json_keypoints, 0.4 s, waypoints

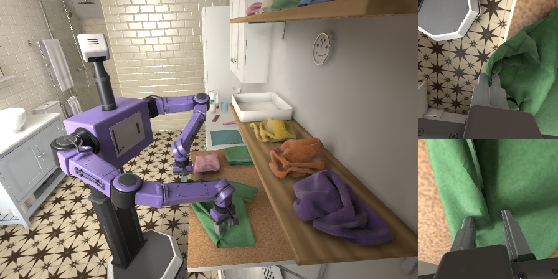R 612 -87 889, 0 0 -100, 54 84 0, 38. L 348 77 929, 0 0 -100, 90 43 0, 4. Base. Camera 815 -671 1647, -35 81 -47, 93 38 -3
{"right": {"points": [612.5, -87.7, 1009.1, 596.5, -111.8, 889.1, 627.5, -63.0, 889.1]}, "left": {"points": [347.4, 77.6, 1049.5, 358.4, 82.7, 929.5, 337.0, 72.3, 929.4]}, "base": [0.0, 0.0, 0.000]}

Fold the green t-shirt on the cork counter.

{"right": {"points": [610.9, -86.7, 1002.9, 595.6, -111.5, 883.0, 626.6, -62.7, 882.8]}, "left": {"points": [346.5, 77.0, 1050.2, 356.2, 81.7, 930.2, 338.2, 73.0, 930.1]}}
